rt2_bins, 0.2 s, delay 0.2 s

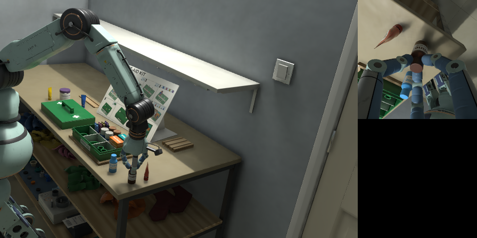R 311 -412 68, 10 17 -98, -99 2 -10, 17, tips 0 -17 146, 14 8 147, -14 8 146. Base. Camera -406 -1406 779, 63 68 -38, 77 -63 14

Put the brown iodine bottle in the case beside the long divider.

0 128 134 159 128 128 131 252 128 128 128 128 128 128 128 128 128 128 128 128
